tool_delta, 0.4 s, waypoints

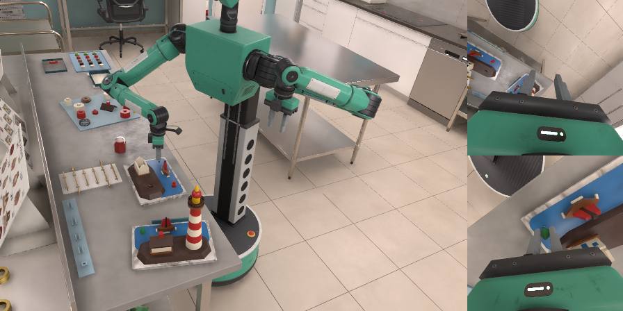R -244 1031 1457, 0 100 -2, 12 -2 -99, 18. L 221 674 1197, -1 100 2, 78 2 -63, 40. Base. Camera 1085, 6 56 82, 100 -10 0

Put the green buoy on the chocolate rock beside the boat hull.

R503499504501500501482 L500500500500500500500 B500500500
